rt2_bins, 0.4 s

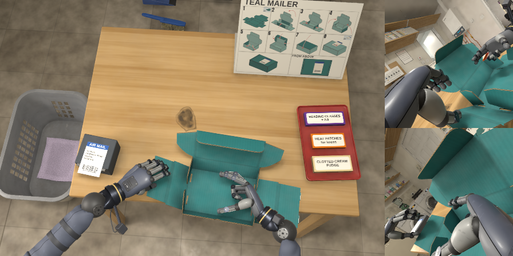R 414 -57 868, 4 99 -10, 100 -4 3, 96, tips 15 -11 123, 24 105 125, 6 105 125, -10 41 66, -22 39 59. L 445 141 877, 38 -52 -77, -45 62 -64, 54, tips 15 -12 124, 21 -81 125, 4 -82 125, -12 -82 121, -28 -84 109. Base. Camera 95 11 2124, 39 3 -92, 5 -100 -1

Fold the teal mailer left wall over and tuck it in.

0 129 125 132 128 130 128 0 128 128 128 128 128 128 128 128 128 128 128 128 128 128 128 127 97 123 148 144 129 109 128 128 128 128 128 128 128 128 128 128 128 128 128 128 128 128 128 128
